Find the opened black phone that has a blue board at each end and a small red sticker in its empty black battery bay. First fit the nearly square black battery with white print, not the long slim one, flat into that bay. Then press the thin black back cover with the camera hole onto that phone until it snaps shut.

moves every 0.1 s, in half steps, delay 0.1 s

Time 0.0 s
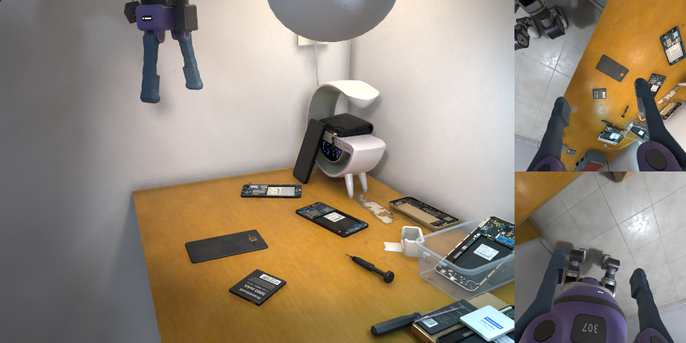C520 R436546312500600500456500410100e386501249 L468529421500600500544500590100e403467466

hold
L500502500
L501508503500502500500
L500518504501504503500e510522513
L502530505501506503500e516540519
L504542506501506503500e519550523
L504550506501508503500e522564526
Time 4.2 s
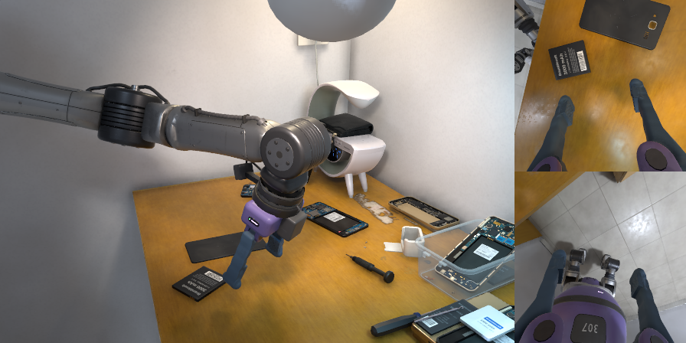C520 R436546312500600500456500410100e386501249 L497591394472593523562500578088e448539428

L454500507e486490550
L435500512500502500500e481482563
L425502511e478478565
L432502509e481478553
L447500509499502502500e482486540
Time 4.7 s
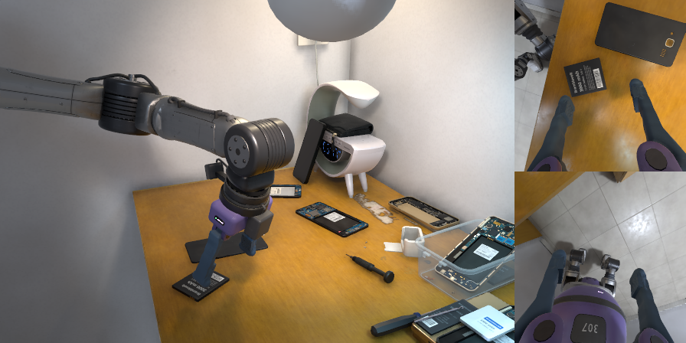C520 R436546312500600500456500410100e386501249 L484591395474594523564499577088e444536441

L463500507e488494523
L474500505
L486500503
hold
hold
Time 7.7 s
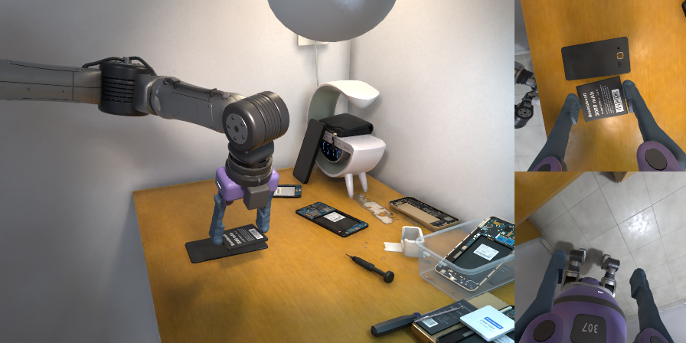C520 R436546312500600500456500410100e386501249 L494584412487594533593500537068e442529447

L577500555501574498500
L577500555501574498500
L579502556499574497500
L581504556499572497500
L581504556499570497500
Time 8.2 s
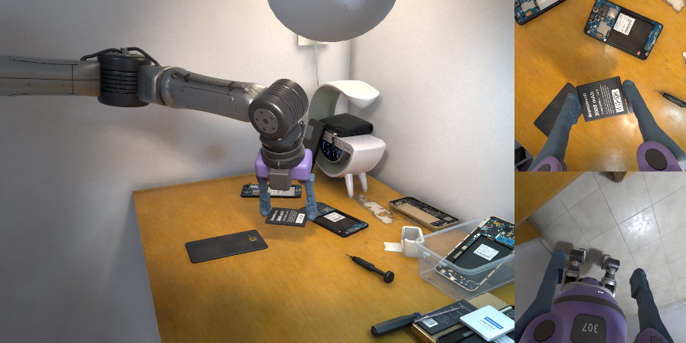C520 R436546312500600500456500410100e386501249 L516584428511594533595500468068e441526450

L576508552501562498500
L569514547501550498500
L554518537501536498500
L539520526499526497500
L526518515499516497500
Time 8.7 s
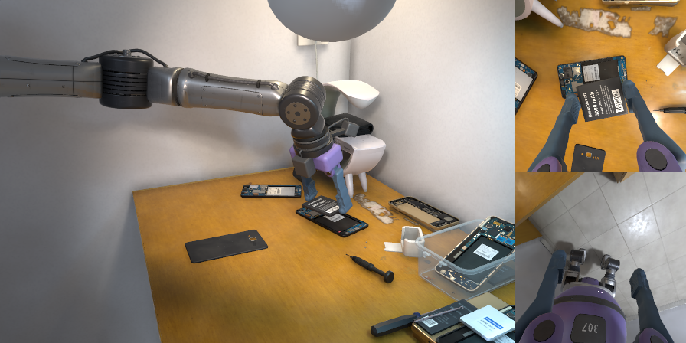C520 R436546312500600500456500410100e386501249 L535587441526594523566500425068e443527447

L515516510501510498500
L506510502
hold
L500500500
hold
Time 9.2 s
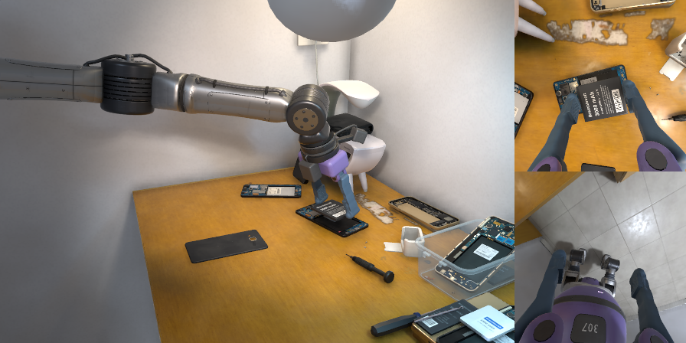C520 R436546312500600500456500410100e386501249 L539590444529593520559499419068e444528444

L502502501
L507510505
L511520509
L508522507
L503518503
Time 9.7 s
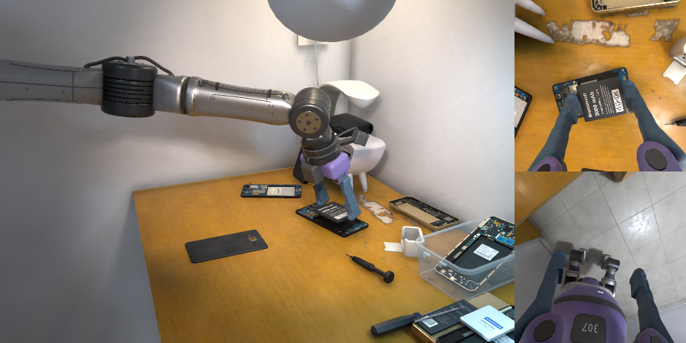C520 R436546312500600500456500410100e386501249 L540593445529594520559499419068e445529441

L502512501
L500510500
hold
hold
hold
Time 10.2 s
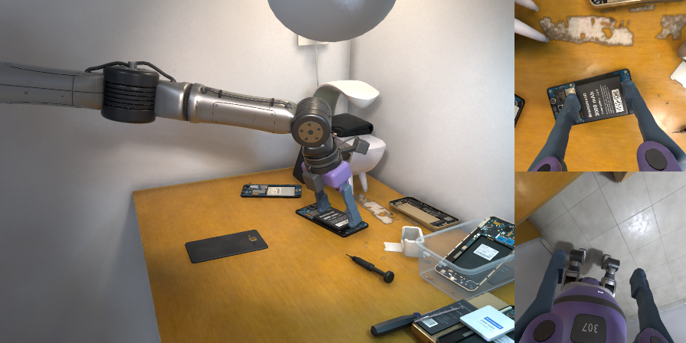C520 R436546312500600500456500410100e386501249 L540596445529593520559499419068e445531440

L502500501500500500510
hold
hold
hold
hold
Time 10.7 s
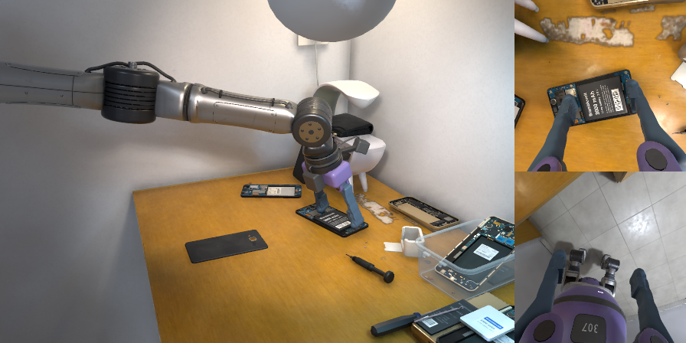C520 R436546312500600500456500410100e386501249 L541596446529593520559499419078e446531439

hold
hold
hold
L500492500
L500486500500500500460
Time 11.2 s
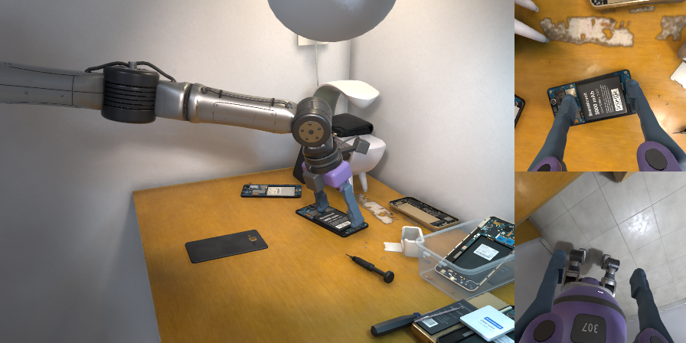C520 R436546312500600500456500410100e386501249 L541596446529593520559499419078e446531439

L500490500500500500460
L500498500500500500460
L500502500500500500462
hold
hold
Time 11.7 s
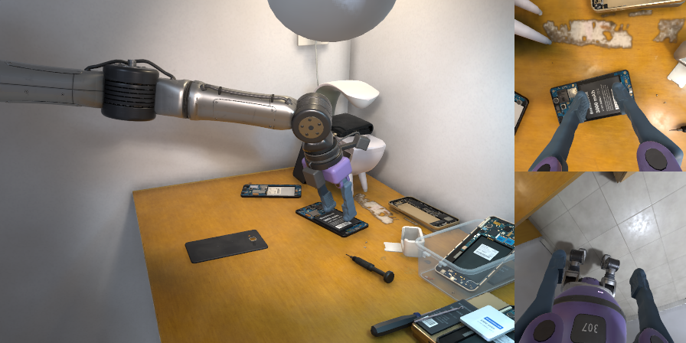C520 R436546312500600500456500410100e386501249 L541594446529593520559499419035e445530440

hold
L500506500
L500512500
L500514500
L498512499
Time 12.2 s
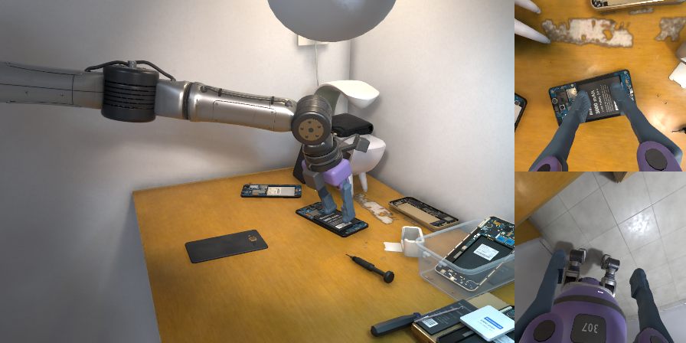C520 R436546312500600500456500410100e386501249 L541596446529593520559499419034e446531439

L486510497
L473508493
L464510492e477492547
L461510491
L467508491
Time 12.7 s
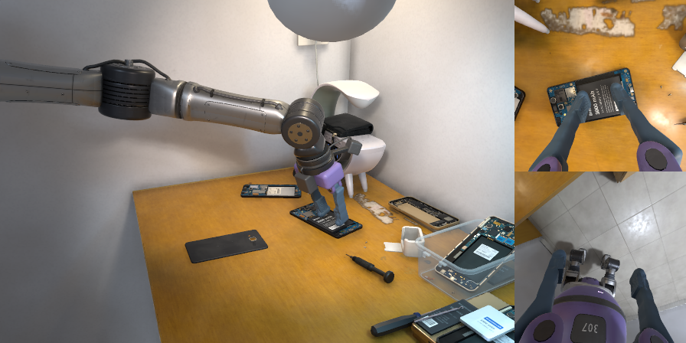C520 R436546312500600500456500410100e386501249 L536596444530593521559499419034e442530446

L474508494
L486498497
L494488500
L498486499
hold
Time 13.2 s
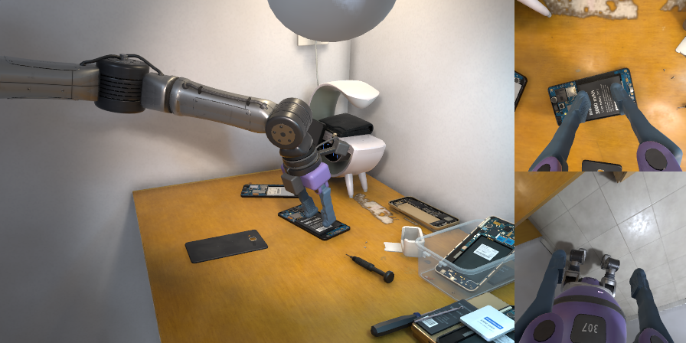C520 R436546312500600500456500410100e386501249 L530595443529593521559499419034e438528453

hold
hold
L493480497499500502500
L478460491499502504508
L454458481494506510500
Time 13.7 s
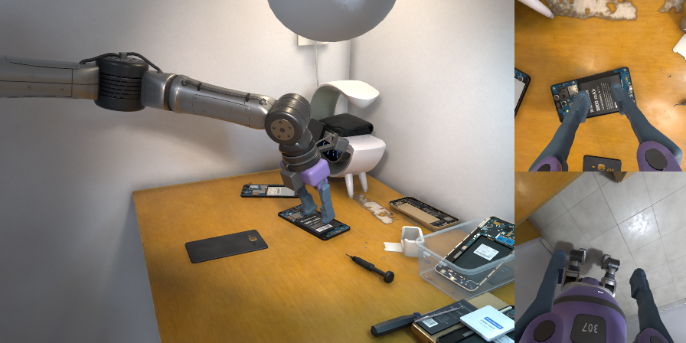C520 R436546312500600500456500410100e386501249 L530593443529594520559499419034e438527453

L429468472489512517520
L410478466486516524500
L397490461484520530514
L396498458482522534500
L398504459482520534514
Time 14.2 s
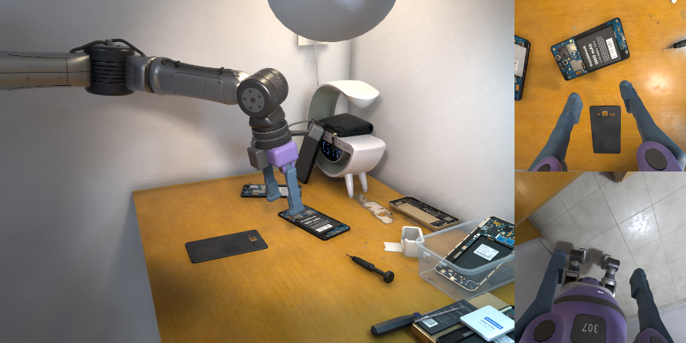C520 R436546312500600500456500410100e386501249 L509585435514599508549500413068e429523464

L406510465485518531500
L419514472490516526508
L438518477493512519500
L455522482497508514500
L474522490498504510500
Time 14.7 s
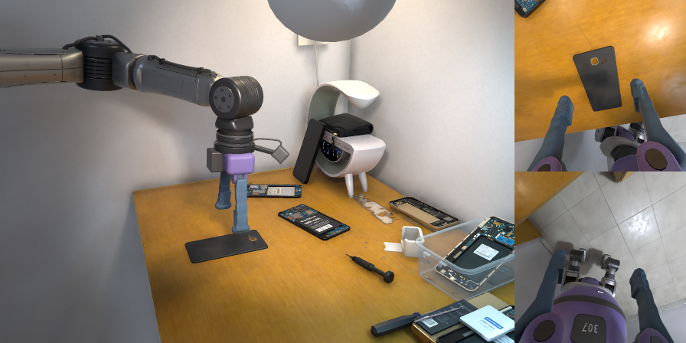C520 R436546312500600500456500410100e386501249 L486587426490599496534500406090e424521469

L487522495498502506500
hold
L498504499
L500500500
hold
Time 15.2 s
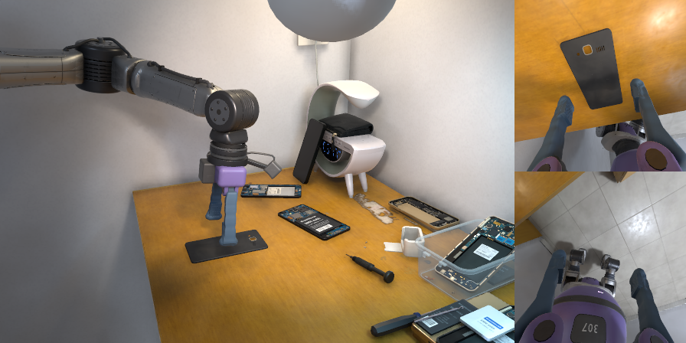C520 R436546312500600500456500410100e386501249 L482591424485599495532500405090e424522469

L502502501500500500497
L502518501
L502534501500500500494
L500534500
L500524500
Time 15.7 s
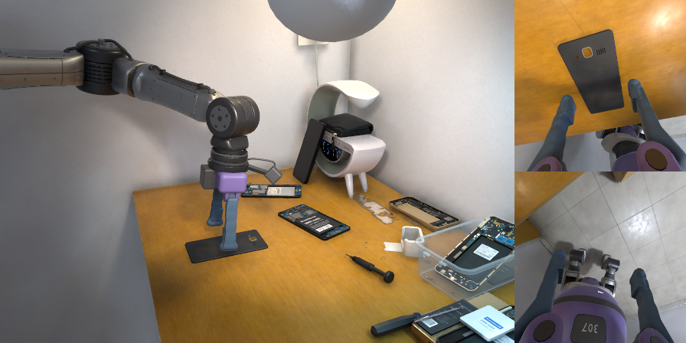C520 R436546312500600500456500410100e386501249 L483595424485599495532500405081e424523469

L500514500
L500508500
hold
hold
L500502500500500500490
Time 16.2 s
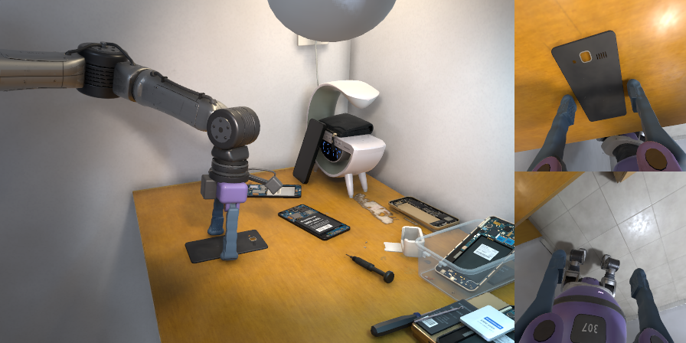C520 R436546312500600500456500410100e386501249 L483599424485599495532500405081e425524468

L500502500500500500490
L500502500499500502490
L500502500499500502490
L500504500500500500494
hold
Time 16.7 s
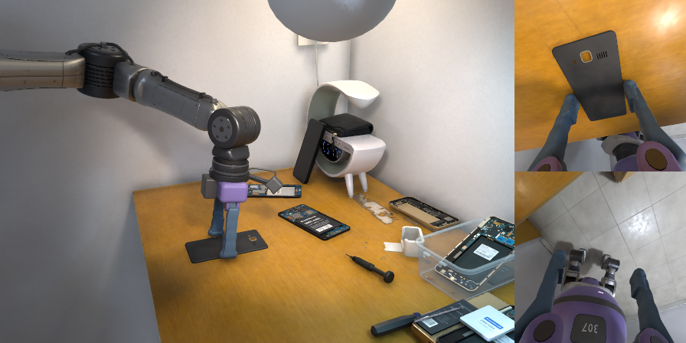C520 R436546312500600500456500410100e386501249 L483598424485599495532500405072e425524468

hold
hold
hold
hold
L502484501
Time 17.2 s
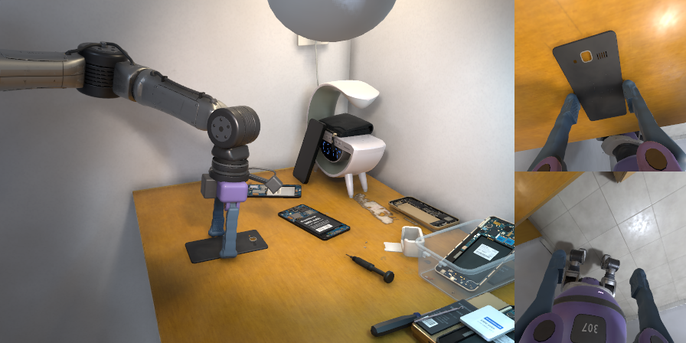C520 R436546312500600500456500410100e386501249 L483598424485599495532500405069e425524468

L506464502500496500500
L516448509500472500500
L527446513500448500500e501480503
L538458518500434500500e503486499
L546472521500428500500
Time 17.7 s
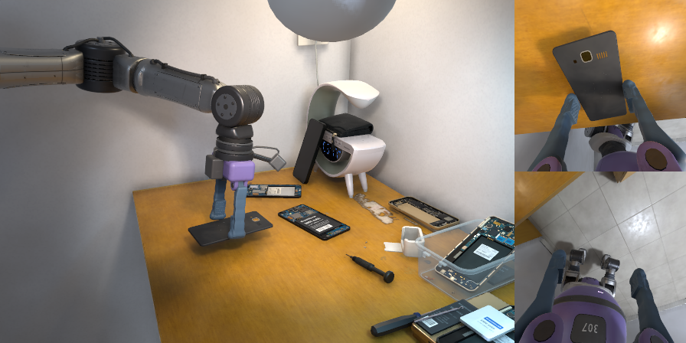C520 R436546312500600500456500410100e386501249 L486589426487599492551500414069e424521469

L545486522500426500500
L547492523500424500500
L547498523500424500500
L545502522502424501500
L545502522503424499500
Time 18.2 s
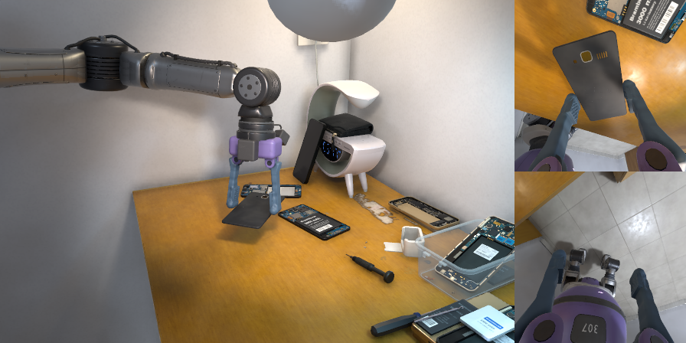C520 R436546312500600500456500410100e386501249 L499584432495599485595500469069e426521467

L548504526501424498500
L550506526501428498500
L548508526500432500500e521502480
L543506522500446500500
L536506519501460498500
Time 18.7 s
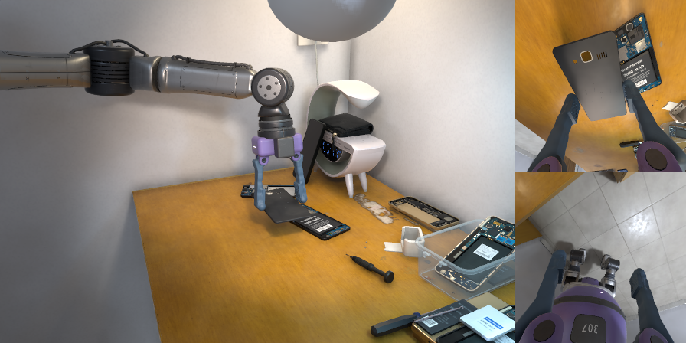C520 R436546312500600500456500410100e386501249 L512586439505599485592501539069e431523463

L524506514501474498500
L517504511502484501500
L509502504
hold
L500500500501500498500
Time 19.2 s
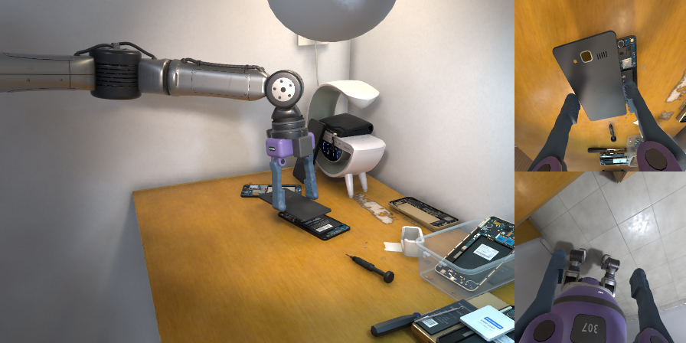C520 R436546312500600500456500410100e386501249 L518587443508599487581501559069e435524458

hold
hold
L522510505
L542520508
L543528505
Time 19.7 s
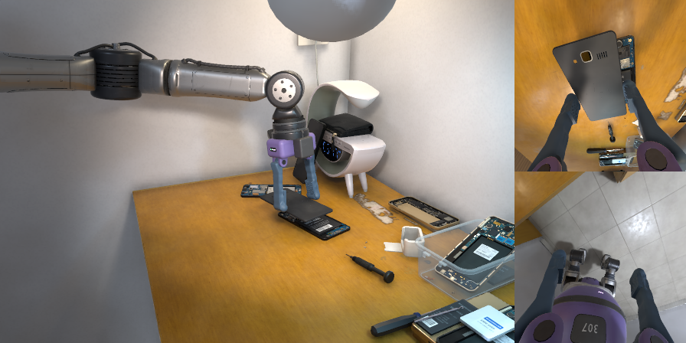C520 R436546312500600500456500410100e386501249 L520588443509599487581500559069e436525456

L535530505
L520526504
L510522502
L504516501500500500500
L503510499
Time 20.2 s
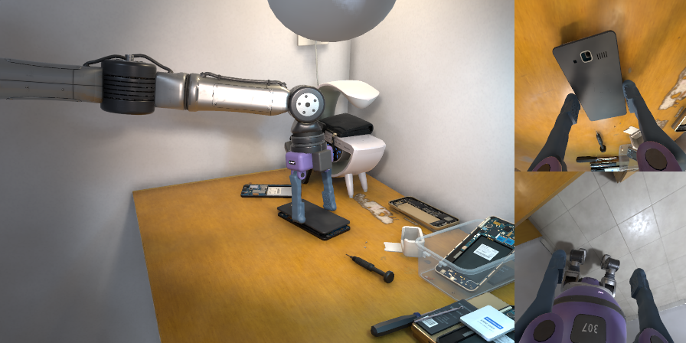C520 R436546312500600500456500410100e386501249 L528595444509599488581500559069e444529443

L501506498
hold
hold
hold
hold
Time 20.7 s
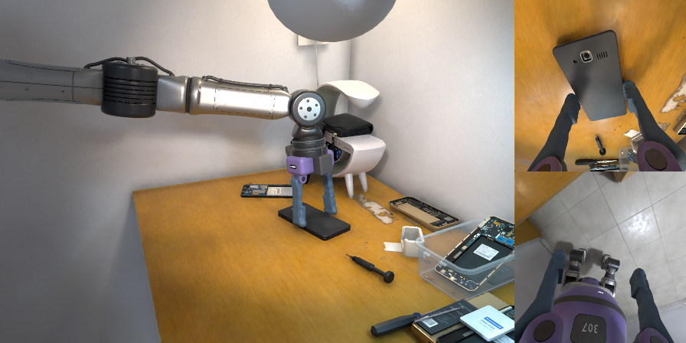C520 R436546312500600500456500410100e386501249 L528597444509599487581500559069e445529441

hold
L500500500500500500513
hold
hold
hold
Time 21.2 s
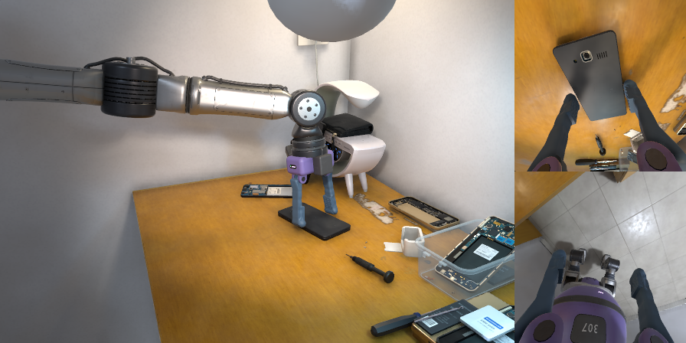C520 R436546312500600500456500410100e386501249 L528597444509599487581500559080e445529441

L500496500
L500488500
L499482502
hold
L501496498
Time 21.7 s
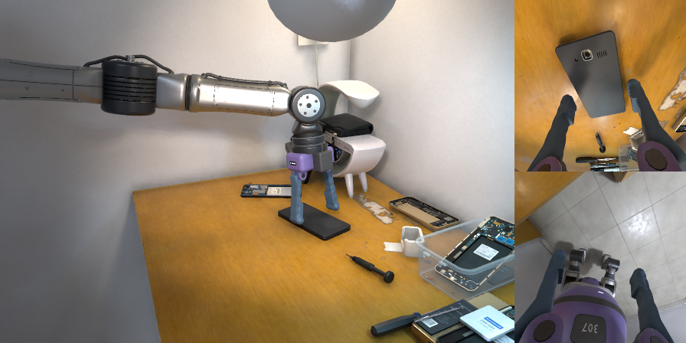C520 R436546312500600500456500410100e386501249 L528594445509599487581500559082e444528443

L501500498500500500460
hold
hold
hold
hold
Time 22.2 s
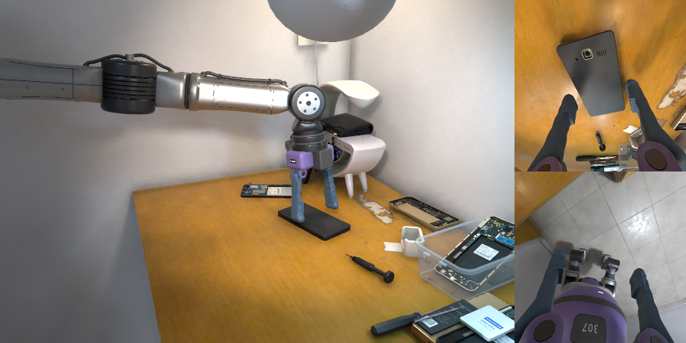C520 R436546312500600500456500410100e386501249 L528594444509599487581500559068e444528443

hold
hold
L500506500
L500512500
L500518500
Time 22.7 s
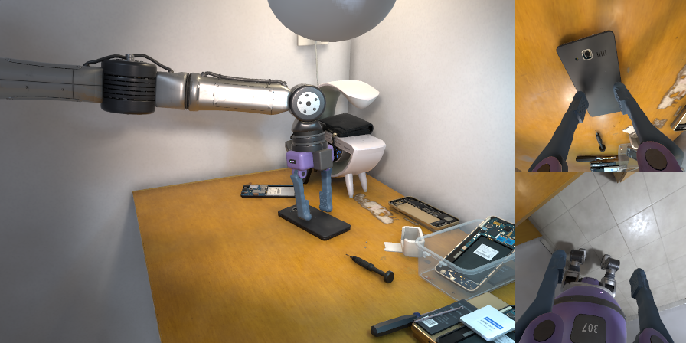C520 R436546312500600500456500410100e386501249 L528594444509599487581500559042e444528443

L500520500
L500524500
L500530500
L500532500
hold
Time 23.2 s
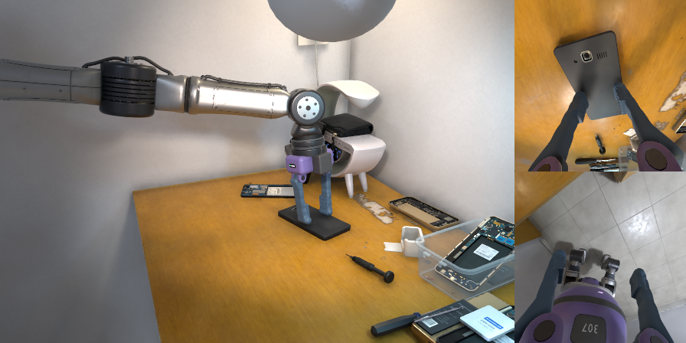C520 R435546311500600500456500410100e386501249 L528596444510599487581500559042e445530441

hold
L500506500
L498480499499500502508
L494442498
L484410496501500498540
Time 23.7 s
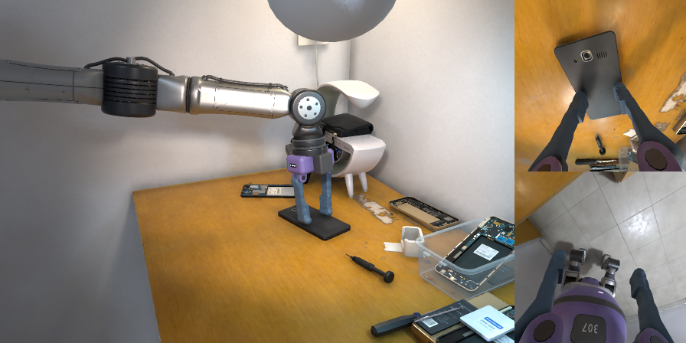C520 R436546312500600500456500410100e386501249 L528595444508599487581501559043e444529443

L473410493500500500540e467458560
L464426494499500502536
L464446494
L469460492
L483480495
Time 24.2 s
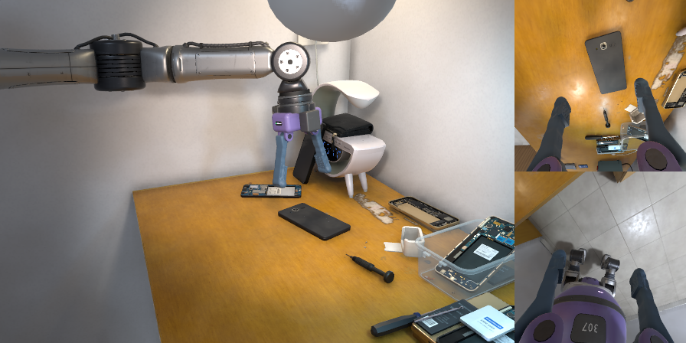C520 R436546312500600500456500410100e386501249 L521574443509599488581500559100e436520457

hold
hold
hold
hold
hold
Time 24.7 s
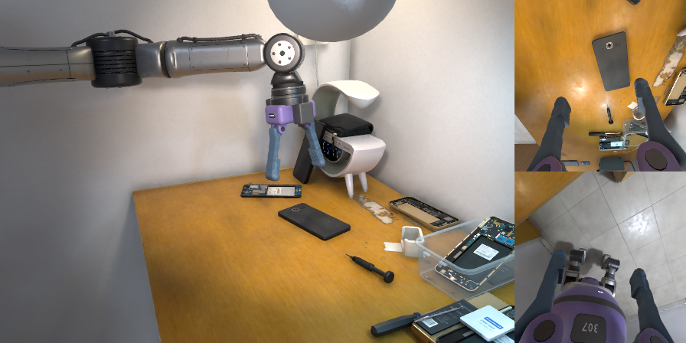C520 R436546312500600500456500410100e386501249 L519571442508599487581501559100e434519459

hold
hold
hold
hold
hold
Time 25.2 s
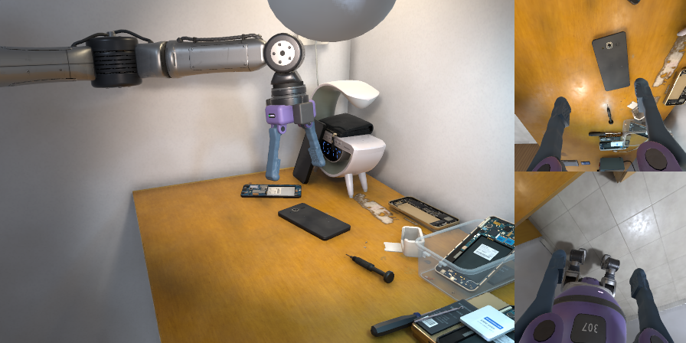C520 R436546312500600500456500410100e386501249 L519571442508599487581501559100e434519459

hold
hold
hold
hold
hold
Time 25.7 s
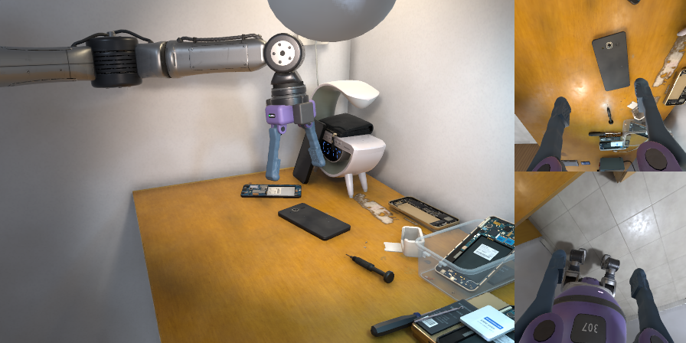C520 R436546312500600500456500410100e386501249 L519571442508599487581501559100e434519459

hold
hold
hold
hold
hold
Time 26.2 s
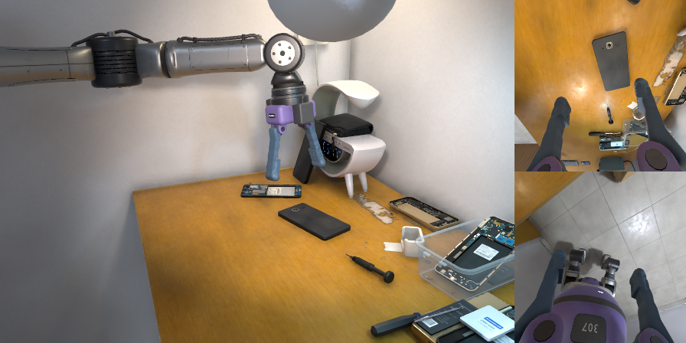C520 R436546312500600500456500410100e386501249 L519571442508599487581501559100e434519459

done
